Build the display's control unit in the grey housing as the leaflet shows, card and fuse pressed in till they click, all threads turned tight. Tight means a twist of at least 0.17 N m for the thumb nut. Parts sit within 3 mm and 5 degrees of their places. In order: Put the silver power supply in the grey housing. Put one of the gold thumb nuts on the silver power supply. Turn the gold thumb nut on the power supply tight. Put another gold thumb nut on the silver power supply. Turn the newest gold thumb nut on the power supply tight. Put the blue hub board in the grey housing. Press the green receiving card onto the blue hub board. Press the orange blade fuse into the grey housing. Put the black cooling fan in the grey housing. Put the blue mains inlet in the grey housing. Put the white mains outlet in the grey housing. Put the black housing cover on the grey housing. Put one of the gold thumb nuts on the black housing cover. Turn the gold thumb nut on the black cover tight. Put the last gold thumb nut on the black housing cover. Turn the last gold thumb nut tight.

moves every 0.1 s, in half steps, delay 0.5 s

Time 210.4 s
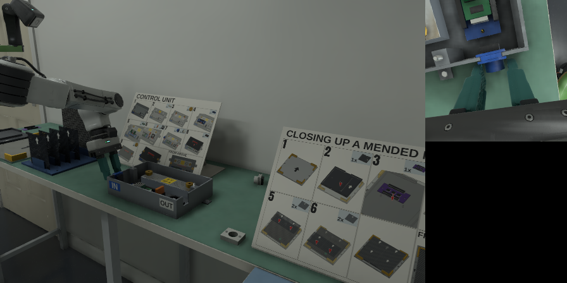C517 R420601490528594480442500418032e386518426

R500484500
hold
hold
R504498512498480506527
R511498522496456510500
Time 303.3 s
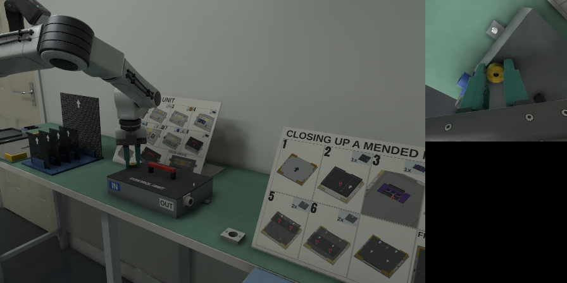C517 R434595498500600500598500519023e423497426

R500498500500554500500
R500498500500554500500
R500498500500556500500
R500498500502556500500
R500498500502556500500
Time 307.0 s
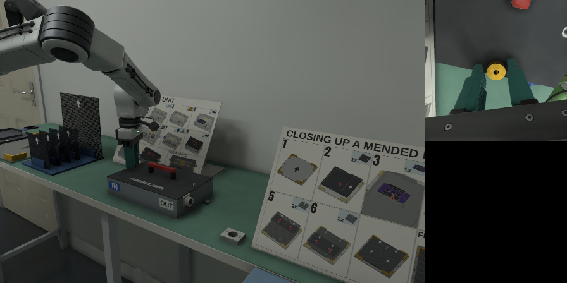C517 R434593498500600500487500401031e422492428

hold
hold
R498474508500496500519
R499444516500492500500
R497418522500486502500e490472496
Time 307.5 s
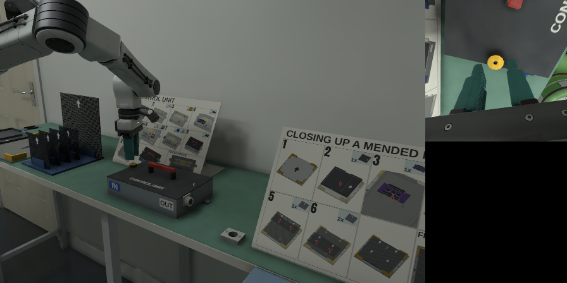C517 R434586498500600500487500401031e421488427

R497404528500480502500e492486490
R497398530500478502500e498500494
R495398530500476502500e498490504
R493402534500474502500e503490516
R489406542500472502500e509494528
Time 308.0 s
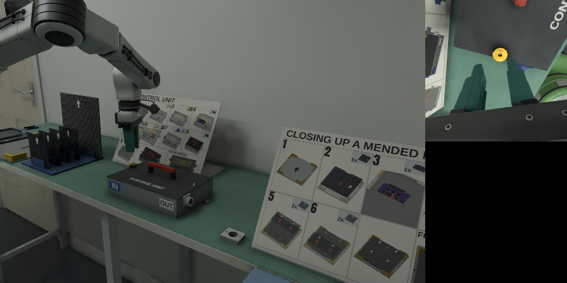C517 R434578500500600500491500400031e420484427

R480418555500472502500e515492544
R472432567500470502500e524504557
R464452577500468502500e526508569
R459468581498468502500e523500581
R453480586498468500500e519496589
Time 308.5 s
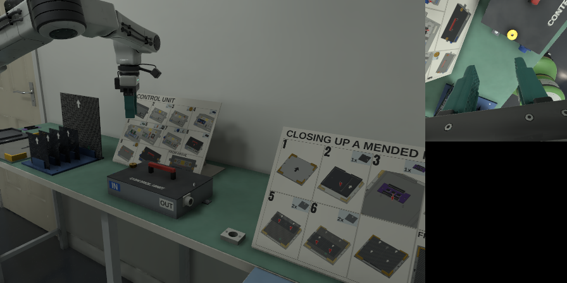C517 R433551509499600500513500401050e419481427

R451492588500468502500
R451498588500468502500
R451500586500468502500
R449500586500466502500
R451500586500466502500
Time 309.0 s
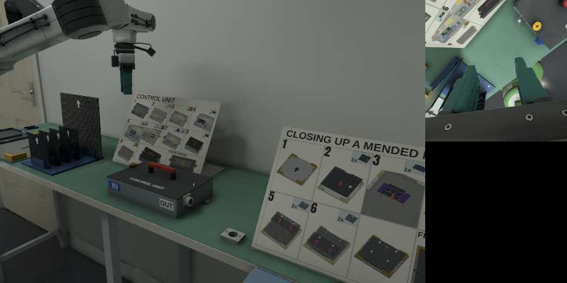C517 R424537528497600499541500409050e424481444

R451502586500468500500
R449508586500468500500
R449522582500468500500
R450534578500468502500
R454552566500470502500
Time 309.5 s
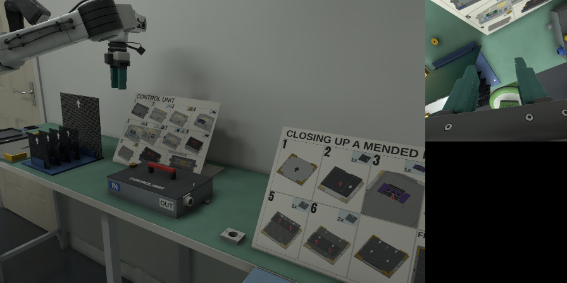C517 R410536552496600497567501426050e427482470

R458568555500470500500
R463584541500472500500
R467592531500472500500
R471596523500474500500
R473598521500476500500
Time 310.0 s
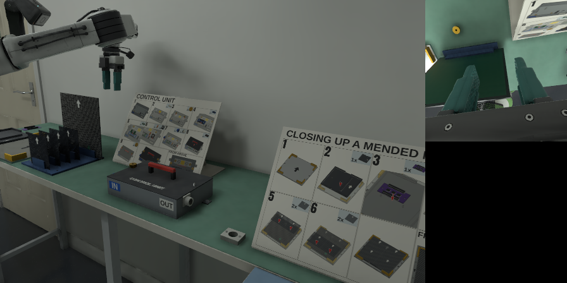C517 R397542574496600495586501450050e422486496

R473600521498478500500
R473596521498480502500
R477578517500486500500
R484556511502490500500
R492528506
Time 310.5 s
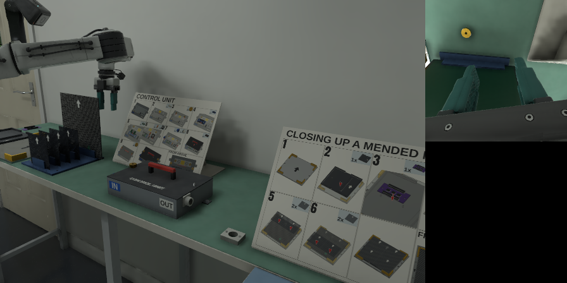C517 R387566584497600493596501474050e418499510

hold
hold
hold
R500500500
hold
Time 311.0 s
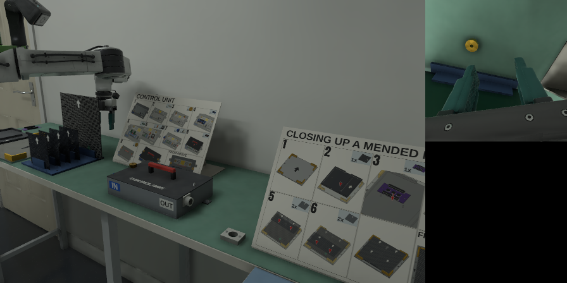C517 R382587588497600491599501488050e414512518

R498500502
hold
hold
hold
Re500490502
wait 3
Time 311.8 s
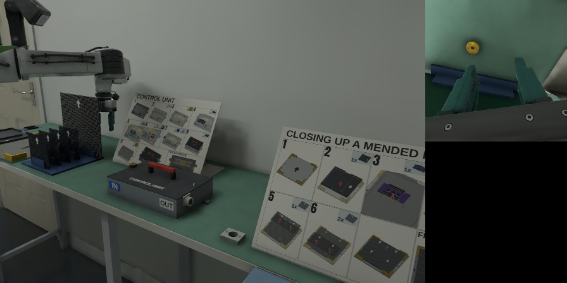C517 R381588589498600492599501488050e414513519

R500500498
Re475404523
Re467382527
hold
hold
hold
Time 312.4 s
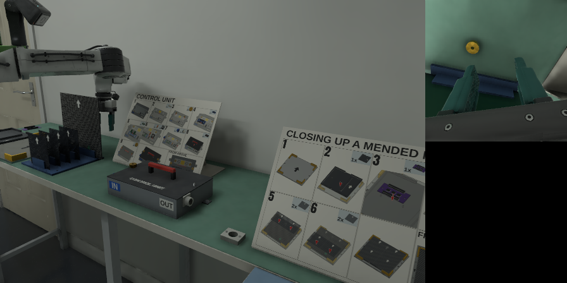C517 R382588589498600492599501488050e414511519

R500498500
hold
R494500502502504500500
R482500509504510498500
R470500513506516498500
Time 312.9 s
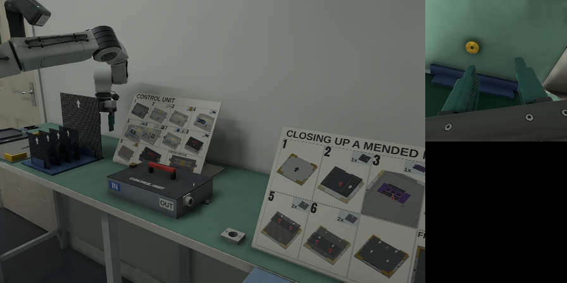C517 R382588588498600492599501488050e409497522

R463500517508522496500
R464500515508522496500
R472500513508516498500
R484500507504510498500
hold
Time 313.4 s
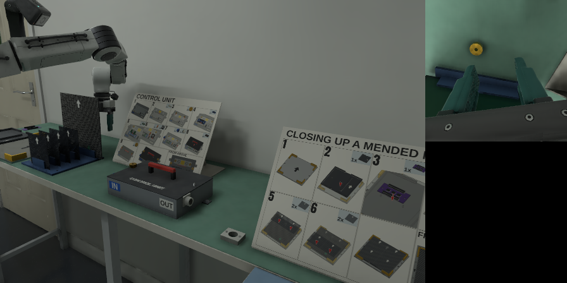C517 R379588590498600494599501483050e409496523

R498498500
hold
hold
R496526496502498500500
R494554492502494500500
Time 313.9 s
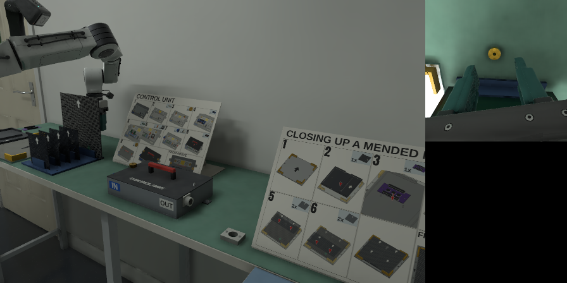C517 R372588593500600499595500468050e405494526

R492568492500492500500
R496566496500492500500
R496560498
R498548498
R500532500
R500520500
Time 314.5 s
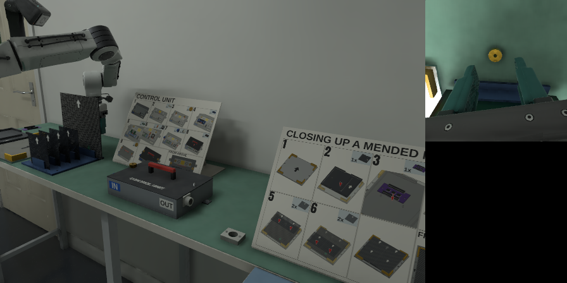C517 R371594592500600500595500470050e405497527

R500510500
hold
hold
R500498500500500500460
R500498500500500500460
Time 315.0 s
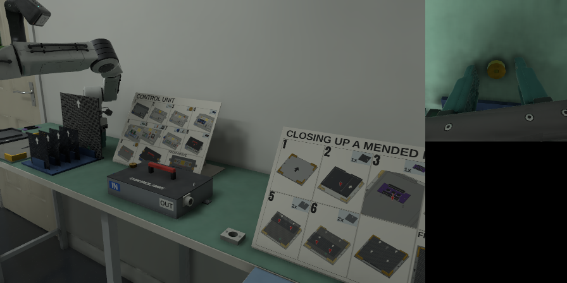C517 R371609592500600500596500474050e404507529

R500500500500500500460
hold
R498500500500500500460
hold
R500498500
hold
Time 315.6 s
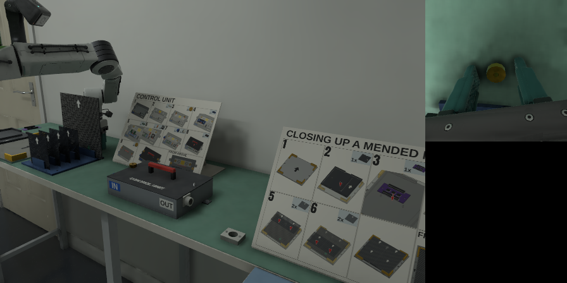C517 R371610592500600500596500474045e404508530

hold
hold
hold
hold
R500486500
R500470500
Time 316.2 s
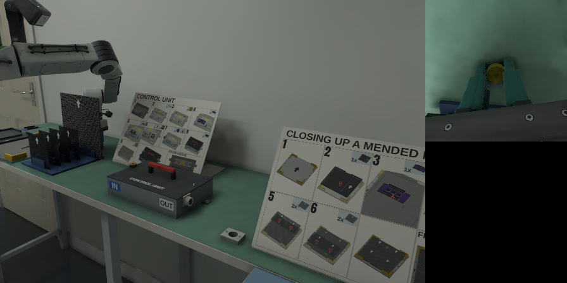C517 R371610592500600500596500474023e404508530

R502450498
R504432498
R510412494500496500500
R516398489498492500500
R529392483498488500500
R537394479500484500500
R547398474500480500500
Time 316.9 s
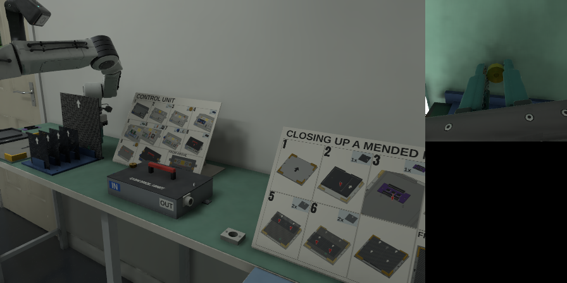C517 R371602591500600500596500474023e405504529

R553402470498478500500e530462439
R557404468498476500500e534480437
R561406468500474500500e534490435
R563410464500474500500e530492437
R569416460498472500500e528498437
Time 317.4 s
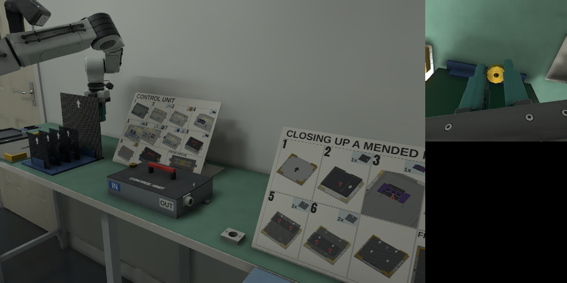C517 R378574588501600501599499484023e410487519

R576430452498470500500
R582444443500470500500
R586456437500468500500
R588470433498468500500
R588486429498468500500
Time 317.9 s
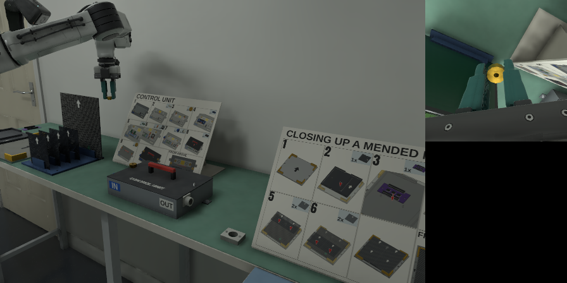C517 R394549578500600501600500508023e418481501

R586498423500466500500
R581508419500466500500
R575520416500466500500
R569532414500466500500
R563540412500466500500
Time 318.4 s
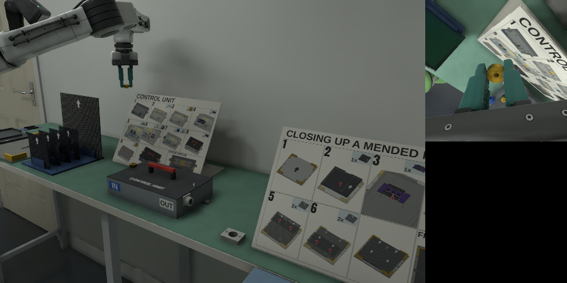C517 R417536562500600500593500537023e424479482

R559544412498466500500
R557548412498466500500
R555550412500466498500
R555550412500466498500
R555548412500468500500
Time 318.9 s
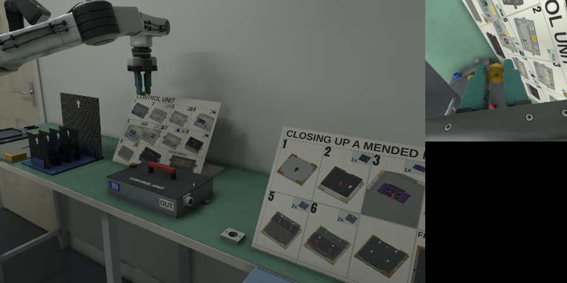C517 R438542539500600501576500564023e428485459

R557550412500470500500
R555550410500470500500
R555548412500470500500
R555548412498472500500
R555550412498474500500
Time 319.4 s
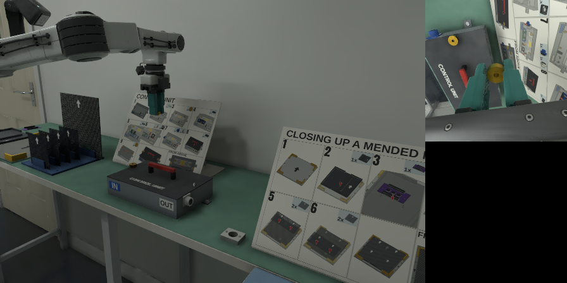C517 R454555515500600500552500585023e427494439

R557550412500476498500
R557550410500478498500
R555548410500480500500
R553546414500482500500
R544538431500486498500
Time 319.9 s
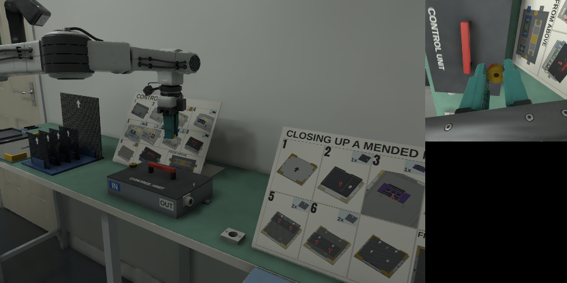C517 R469569491499600500527500596023e423504425

R530528451500490498500
R515514476
R506502492
hold
hold
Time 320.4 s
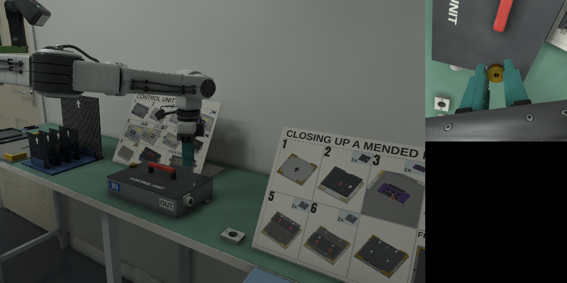C517 R484582468499600500509500600023e420512418

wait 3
R500502500
R500506500
R500510502
R500512502
R500512500
R500510500
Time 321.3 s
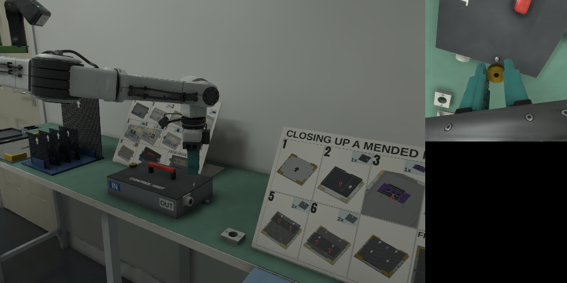C517 R487585463500600500505500600023e419515417

R498510500498500500500
R498510500
R500510500
R500510500
R500510502
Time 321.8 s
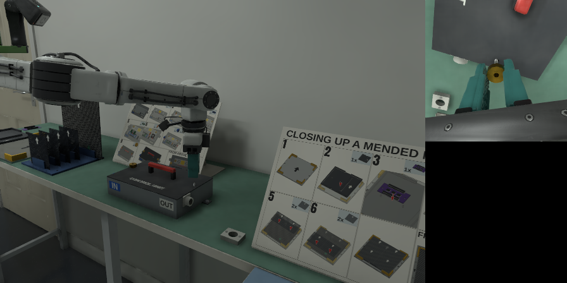C517 R487588463500600500505500600023e420516418

R500510502
R500510500
R500508500
R500508500
R500508500
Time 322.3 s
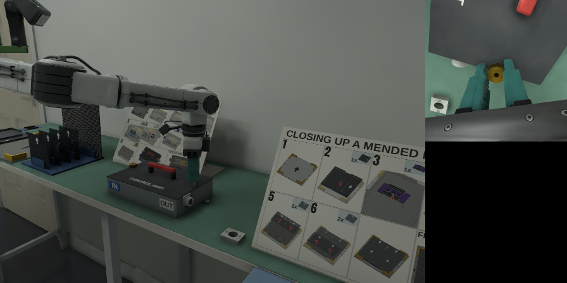C517 R487591463500600499505501600023e420518418

hold
hold
R500500500500546500500
R500500500500592500500
R500500500500610498500
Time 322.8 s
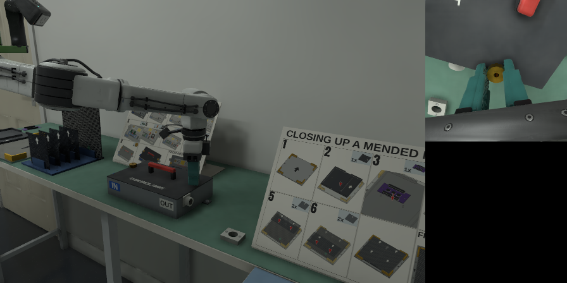C517 R487593463500600499506501600023e420519419

R500500500500610498500
R500500500500612500500
R498500500500612500500
R498500500500612498500
R498500500500612498500
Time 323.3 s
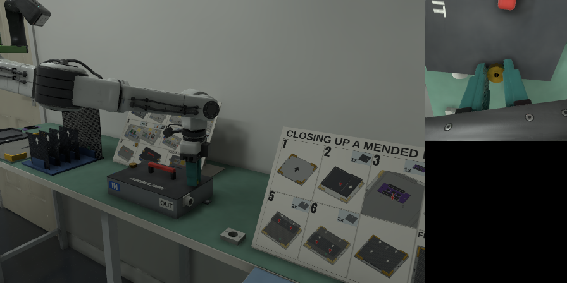C517 R487594463500600499538501592023e420519419

R498500500500612500500
R498500500500612500500
R496500500500612500500
R496500500500610500500
R496500500500610500500
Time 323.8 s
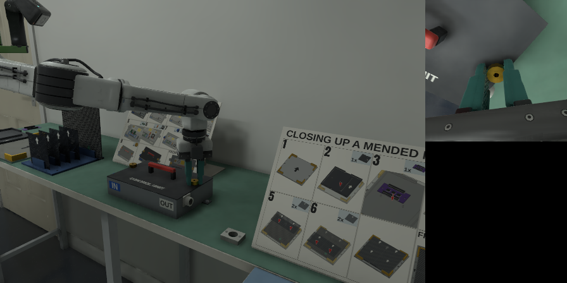C517 R488594463500600499599500513023e420519419

R496500500500612500500
R496500500500612500500e498506498
R496500500500612500500
R496500500500612500500
R496500502500612500500
